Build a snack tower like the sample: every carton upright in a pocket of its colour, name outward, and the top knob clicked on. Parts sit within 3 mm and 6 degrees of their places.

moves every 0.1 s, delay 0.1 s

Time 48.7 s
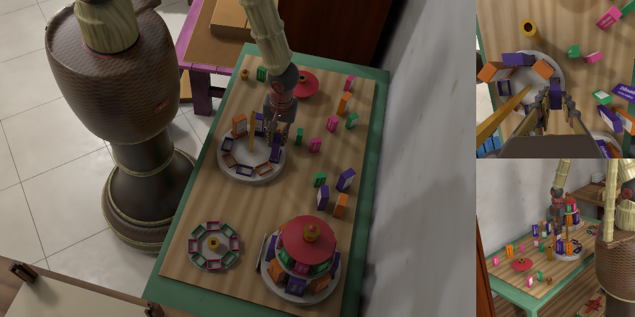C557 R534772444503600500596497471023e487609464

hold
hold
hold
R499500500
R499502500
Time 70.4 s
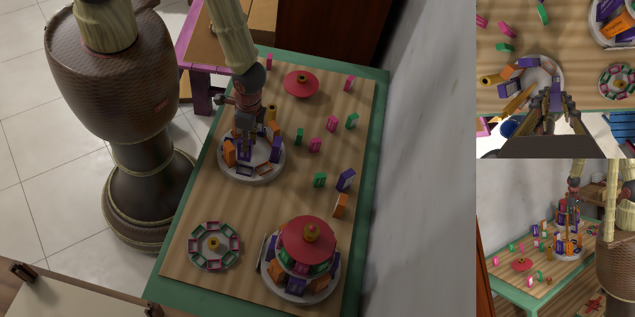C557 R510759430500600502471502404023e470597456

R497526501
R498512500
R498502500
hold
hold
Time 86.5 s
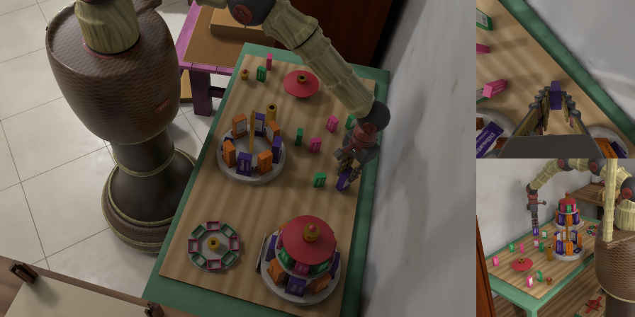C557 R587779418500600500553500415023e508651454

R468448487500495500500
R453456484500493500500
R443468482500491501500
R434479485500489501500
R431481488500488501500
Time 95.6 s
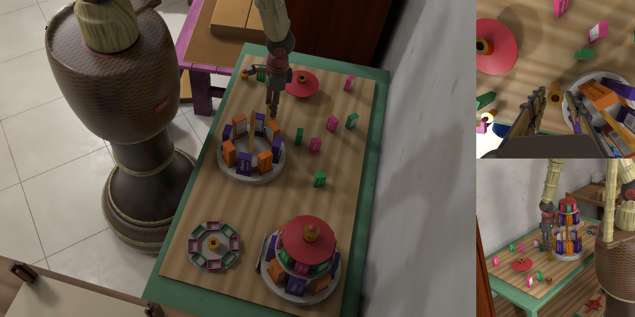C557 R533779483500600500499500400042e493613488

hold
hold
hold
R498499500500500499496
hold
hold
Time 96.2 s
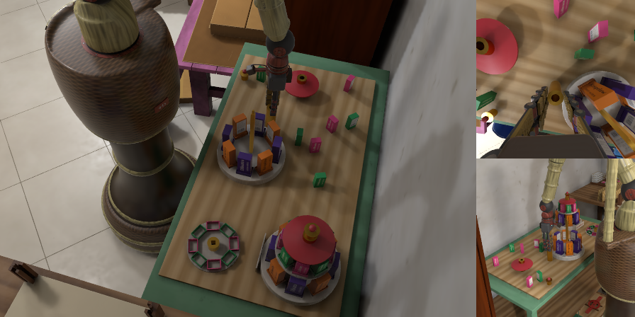C557 R533779483500600500499500400034e493612488

hold
R499497499
R499494499
R498482499
R497468498
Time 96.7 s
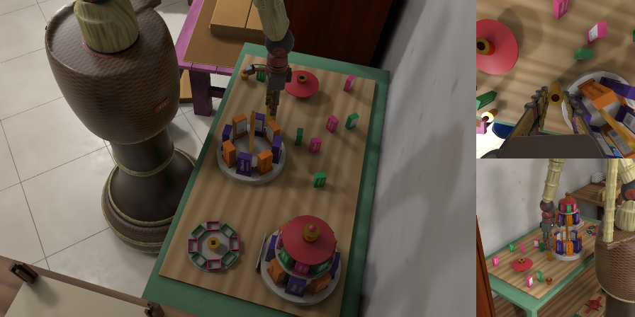C557 R533778483500600500499500400034e493612488

R497450495
R495438492
R494432489
R491432486
R489435479
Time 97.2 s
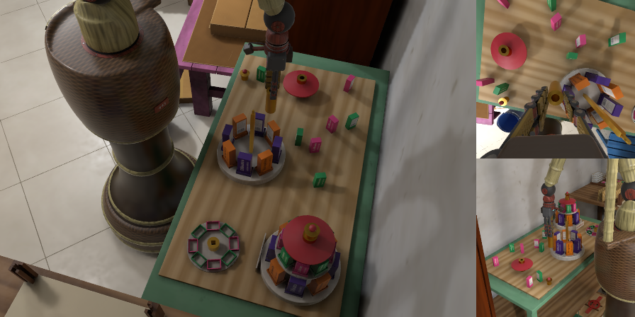C557 R531751480501600500499500400034e479594488

R486438473
R483441468
R481442465500500501500
R478448461
R477457458
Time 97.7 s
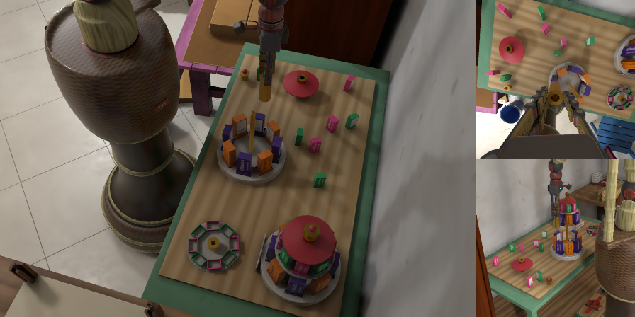C557 R523722465501600500500500400034e457576485

R478473461
R482485467
R489494479
R495497490
R498499497
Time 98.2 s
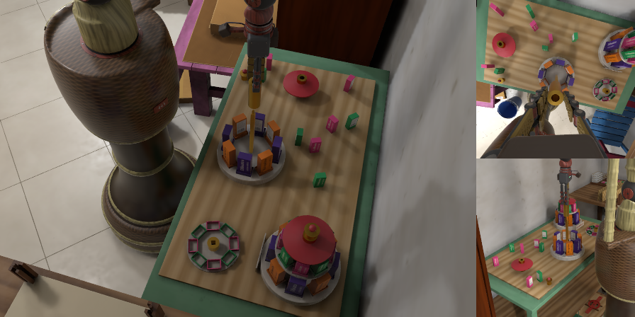C557 R515712450500600500499500400034e446571482

hold
hold
hold
hold
hold
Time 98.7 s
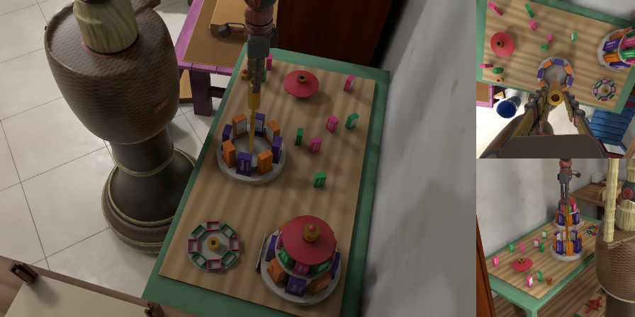C557 R515712450500600500499500400034e446571482

hold
R498498500
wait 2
R498502500
R498507500
R499511500
R499511500
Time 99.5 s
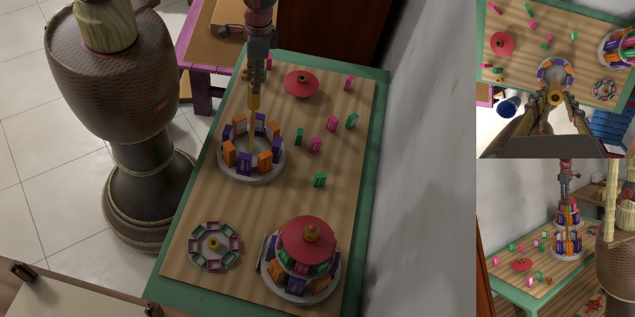C557 R515714450500600500499500400034e446571481

R498506500
hold
Re507499497
R498498500
hold
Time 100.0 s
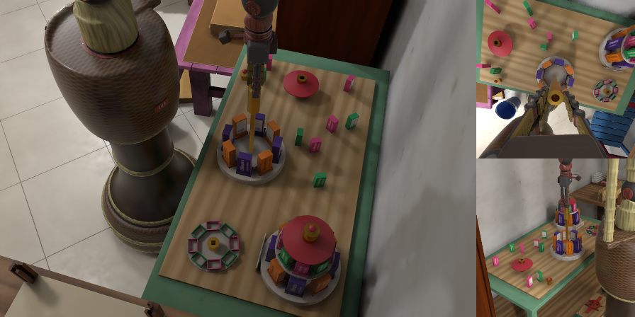C557 R515717450500600500499500400034e448572480

hold
R498500500
R498502500
R498503500
R498504500
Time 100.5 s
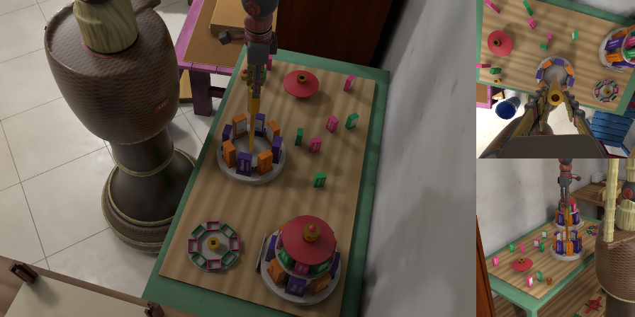C557 R515718450500600500499500400034e449572480

R498504500
R498504500
R499504500
R498504500
R498504500
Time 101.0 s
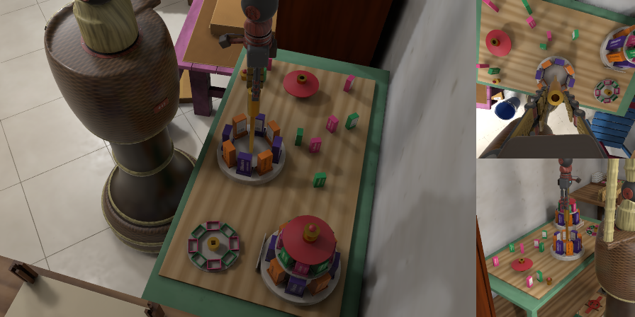C557 R515720450500600500499500400034e451573479

R498504500
R498504500
R498504500
R499503500
hold
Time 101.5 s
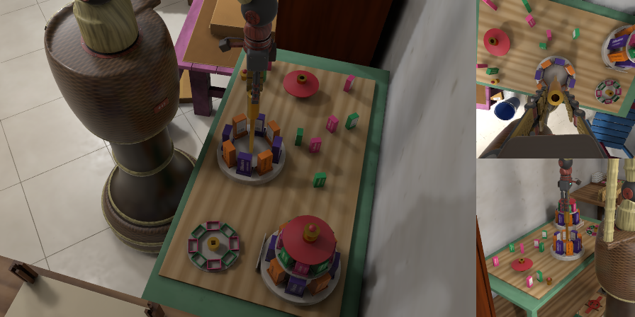C557 R515723450500600500499500400034e452575478

hold
hold
R498500500
R498505500
R498518500
R499530499
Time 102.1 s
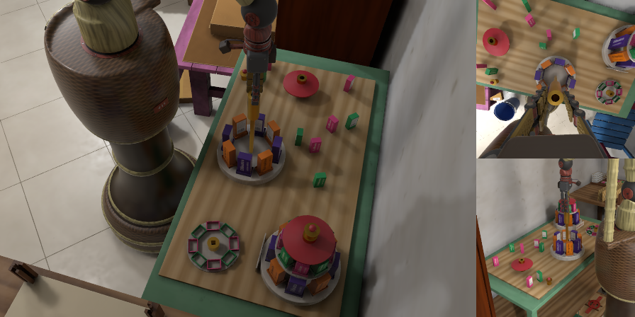C557 R515725450500600500499500400034e453575478

R499539499
R499540499
R498541500
R498541500
R498541500
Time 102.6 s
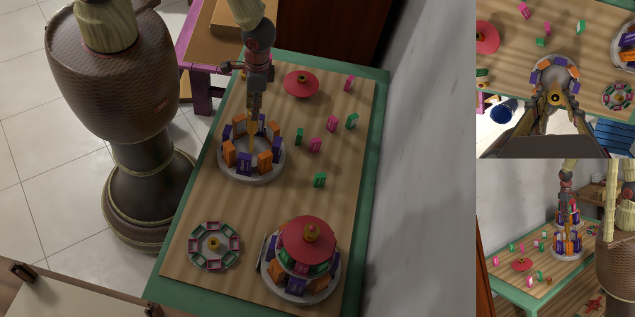C557 R515744449500600500499500400034e465585473

R498541500
R498541500
R498538500
R498529500
R498519500
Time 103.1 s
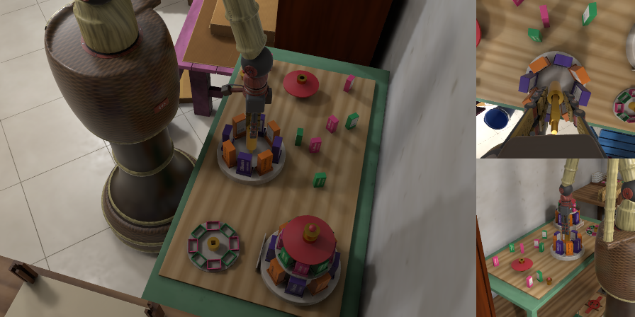C557 R515766449500600500499500400034e477600467

R499509500
R499503500
hold
hold
R498498500499500500514
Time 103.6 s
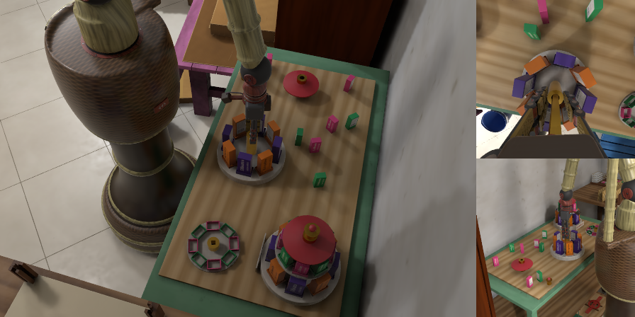C557 R515771449500600500499500400034e480605465

hold
R499498500500500500500
hold
hold
R498499500
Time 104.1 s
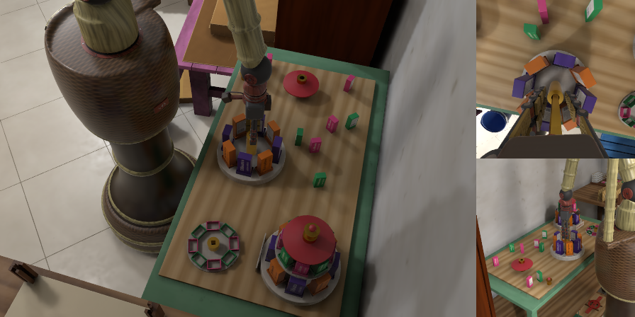C557 R515771449500600499499499400046e480604466

R498498500
R498497500
R498489500
R499476500
R499459499
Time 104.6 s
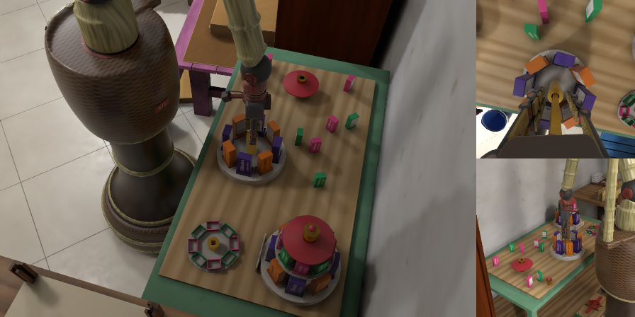C557 R515769449500600500499500400048e480604466

R499444499
R498435498
R498431497500499500500
R496438490
R493449479500498501500
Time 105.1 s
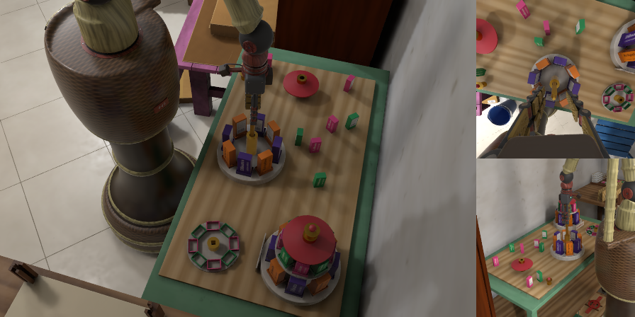C557 R514741449501600499500499400048e464585473

R486469465501496501500
R482489452501494501500
R478510445500493501500
R478524444500494501500
R478534446499494500500
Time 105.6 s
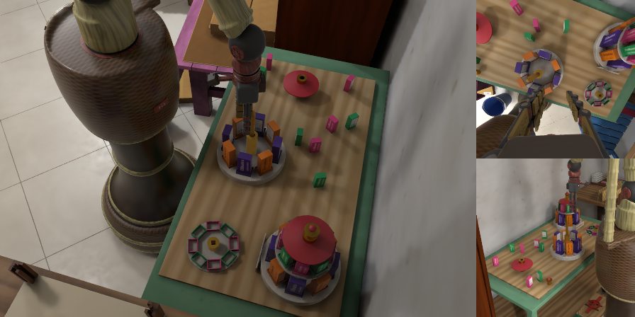C557 R507733428500600500509500400048e455580467

R479539448499494500500
R478541450499493500500
R478542449499494500500
R478542449499494500500
R479542449498494500500
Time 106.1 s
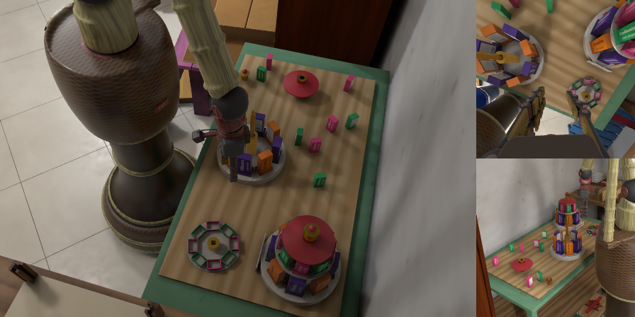C557 R497753402500600501519501402048e459594446

R479542449498494500500
R479542449499494500500
R480542451499494500500
R482543454499494500500
R485539464498495500500
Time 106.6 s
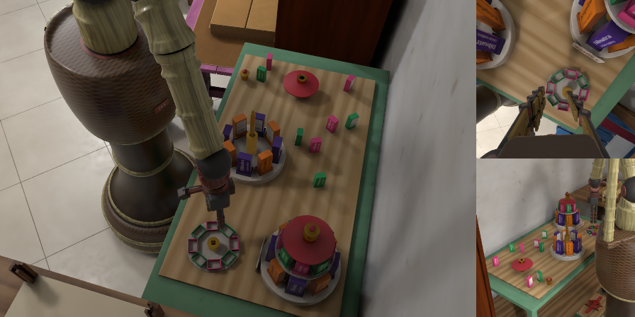C557 R488774377500600501529501404048e458614425

R490533477
R495522490
R498511497
hold
hold
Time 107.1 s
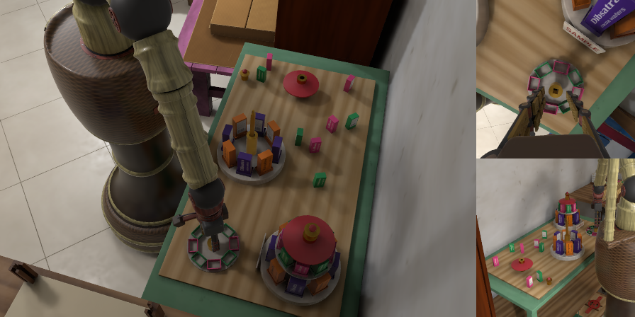C557 R484787368500600500532500405048e457627416

hold
R500500501
hold
hold
hold
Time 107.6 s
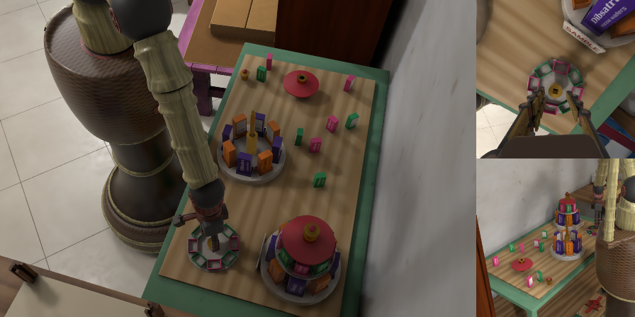C557 R484787368500600500532500405048e457628416

R500497502
R501497503
hold
hold
hold
R500501501
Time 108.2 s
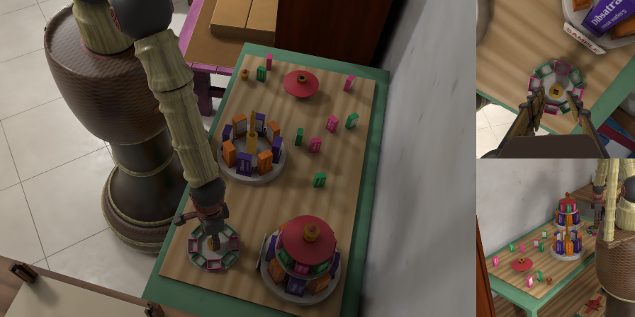C557 R485787369500600500532500405048e458627416

R500505501
R500513501500499499500
R501518501500499499484
R500516501
R500510501
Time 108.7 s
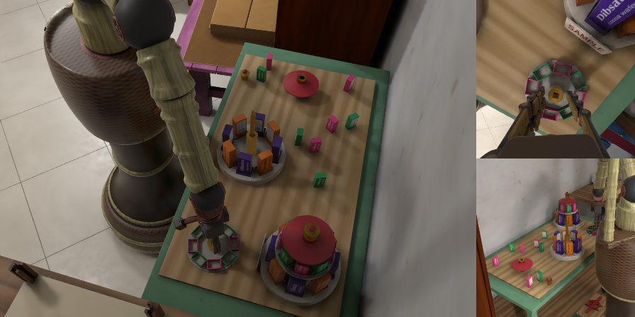C557 R485793369500600500533500406048e458632414

hold
hold
hold
R500498501
hold
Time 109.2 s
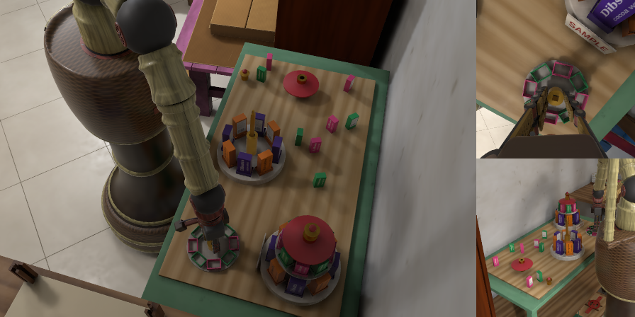C557 R485795369500600500533500406035e459634414

R500498501500500500496
hold
hold
R500497501
R501493503
R503483508500501500500
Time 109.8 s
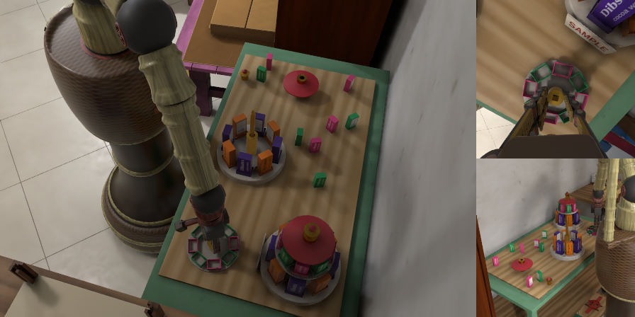C557 R485795369500600500533500406035e459634414

R505471516500502500500
R510458528500503500500
R514450539500504500500
R516447545500505501500
R517447546501506501500
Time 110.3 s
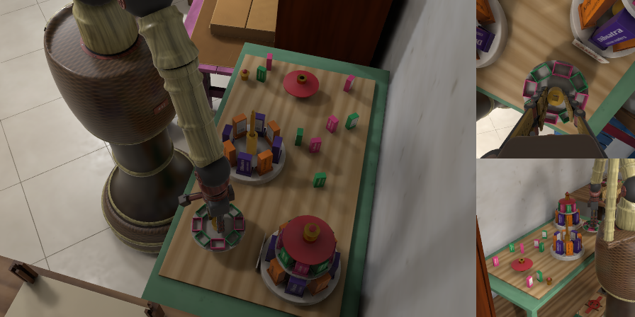C557 R489778381501600499529499404035e459619423

R517447546501506500500
R517446546501505500500
R516447547501505500500
R516447546501505500500
R516447546501506500500
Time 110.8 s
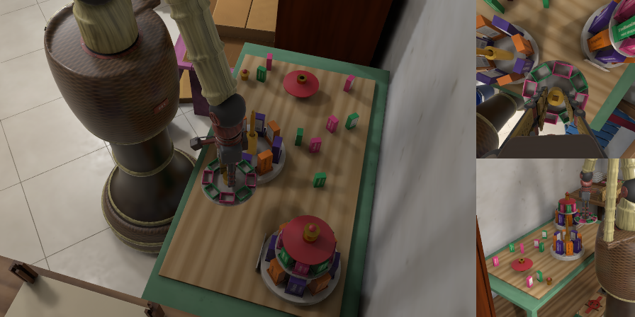C557 R498752404500600499519499402035e459596444

R517448547501506500500
R518454550502506500500
R519463553502506500500
R521475558501507500500
R522486560501507500500
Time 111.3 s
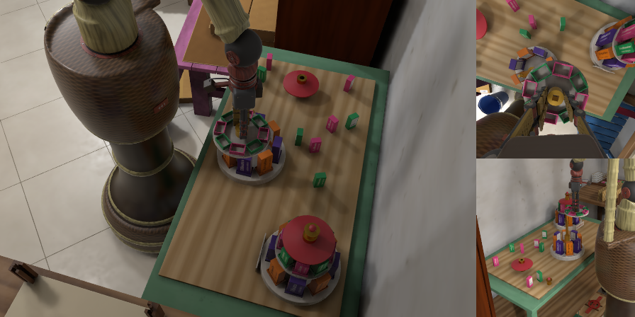C557 R507731429500600499509499400035e454580465

R518494554501506500500
R514497542502505499500
R508498525
R503499511
hold
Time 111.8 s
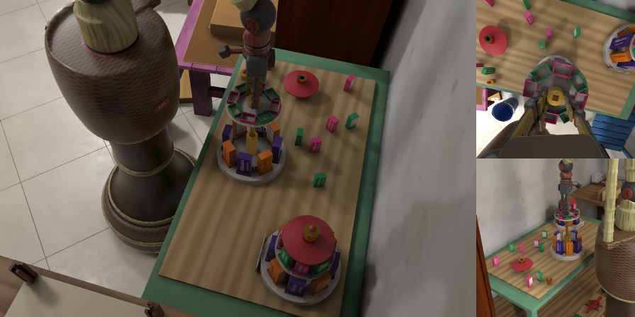C557 R515728450500600499500499400035e455577477

hold
hold
hold
hold
hold
